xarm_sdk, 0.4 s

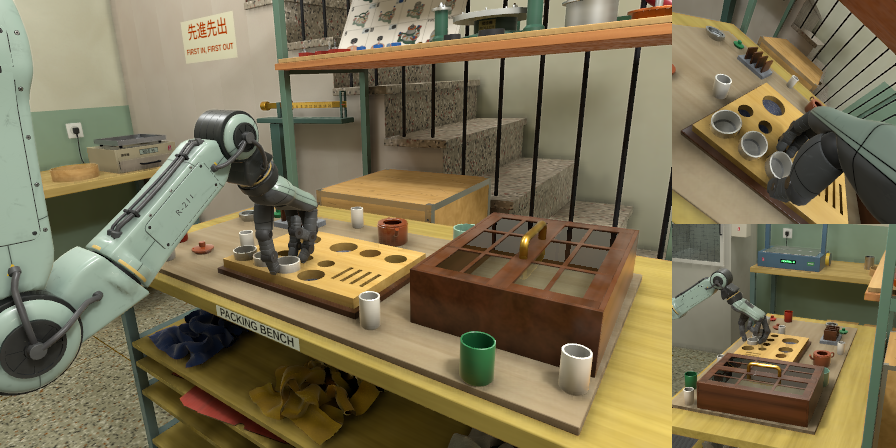R 460 -30 62, 0 0 -100, 100 -8 0, 45, tips 19 22 149, 31 86 150, 8 87 150, -13 52 67. Base. Camera -151 -499 351, 82 49 -29, 50 -87 -5
arm.set_servo_cartesian([460.0, -29.9, 62.0, 180.0, 0.1, 85.6])
arm.set_gripper_position(334)
arm.move_thumb(19.1, 22.1, 148.7)
arm.move_index(30.9, 86.0, 150.1)
arm.move_middle(7.8, 86.9, 150.2)
arm.move_ring(-13.4, 52.2, 67.3)
base.move(0.0, 0.0, 0.0)

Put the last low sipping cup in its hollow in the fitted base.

arm.set_servo_cartesian([459.9, -16.6, 90.6, 179.9, 0.1, 87.9])
arm.set_gripper_position(474)
arm.move_thumb(19.2, 13.8, 148.7)
arm.move_index(30.9, 96.8, 150.1)
arm.move_middle(7.8, 96.7, 150.2)
arm.move_ring(-13.3, 48.2, 78.7)
